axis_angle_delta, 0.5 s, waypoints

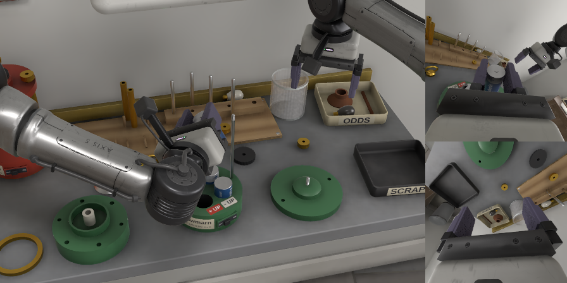R 241 -240 190, 0 0 -100, 48 88 0, 94. L 151 9 215, 92 -40 -3, -34 -82 46, 32. Base. Camera -558 140 786, 74 -16 -65, -21 -98 0

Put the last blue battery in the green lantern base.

right position: 0.0 0.0 0.0
left position: -2.1 0.6 -10.4; rotation: 0.91 -0.42 -0.04 27.5; gripper: 2.6
base: 0.0 0.0 0.0
